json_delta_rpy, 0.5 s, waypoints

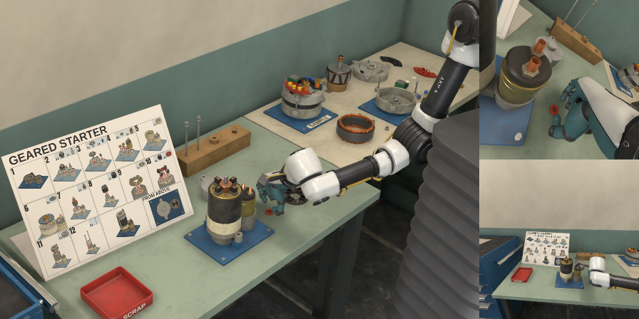R 377 -391 18, 0 1 -100, 0 -100 -1, 19, tips 17 23 106, 17 70 108, 6 43 74, -10 40 66, -22 39 59. Base. Camera 1197 760 1107, -44 -71 -56, -86 50 5

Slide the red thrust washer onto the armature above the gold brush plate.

{"arm": {"position": {"x": -1.6, "y": -0.4, "z": -21.6}, "rotation": {"roll": -0.6, "pitch": 0.3, "yaw": 0.0}, "thumb": {"thumb_x": 0.2, "thumb_y": 0.1, "thumb_z": -0.1}, "index": {"index_x": 0.0, "index_y": 0.1, "index_z": 0.1}, "middle": {"middle_x": 0.0, "middle_y": 0.0, "middle_z": 0.1}, "ring": {"ring_x": 0.1, "ring_y": 0.1, "ring_z": -0.7}, "little": {"little_x": 0.2, "little_y": -0.1, "little_z": -0.1}}, "base": {"forward": -0.1, "left": -0.1, "turn_left": 0.0}}
